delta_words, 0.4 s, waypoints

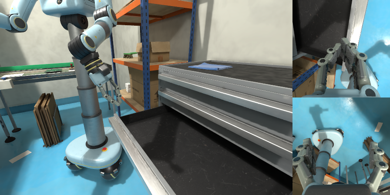R -859 -27 611, 0 100 0, -96 0 29, 104. L -116 201 489, 44 90 1, -77 38 -51, 0. Camera 1072, -1 35 94, 100 3 0

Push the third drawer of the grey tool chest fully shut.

R right 0 tipaway 0 L left 68 down 8 near 26 tipaway 0 open 1
